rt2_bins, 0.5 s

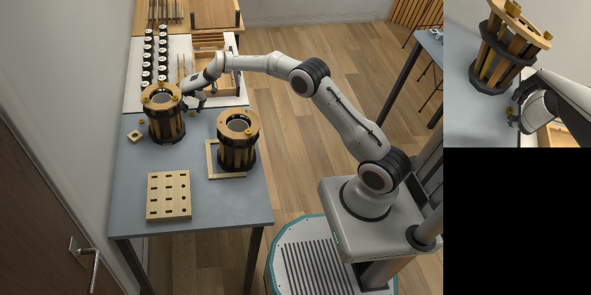R 619 -585 868, 2 -1 -100, 96 -29 2, 38, tips 21 36 177, 34 96 178, 9 96 178, -14 57 94, -30 55 84. Base. Camera 618 544 1950, -8 -63 -77, -99 12 0

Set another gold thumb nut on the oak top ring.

0 128 128 111 129 129 128 183 128 128 128 128 128 128 128 128 128 128 128 128 128 128 128 128 128 128
